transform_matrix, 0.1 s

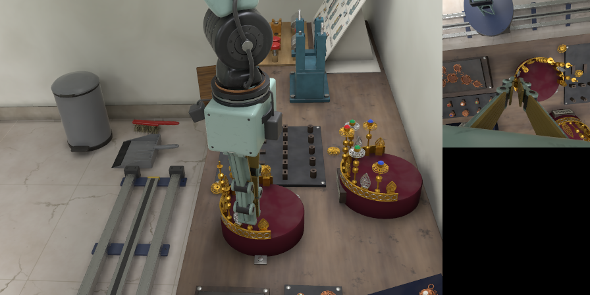R 585 209 112, 0 0 -100, 25 97 0, 10. Camera 657 -476 730, -13 81 -57, 99 11 -8
matrix: -0.969 0.247 0.001 0.585 0.247 0.969 0.002 0.209 0.000 0.002 -1.000 0.112; gripper: 0.010

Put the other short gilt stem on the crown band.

matrix: -0.969 0.247 0.002 0.585 0.247 0.969 0.002 0.209 -0.001 0.003 -1.000 0.110; gripper: 0.000
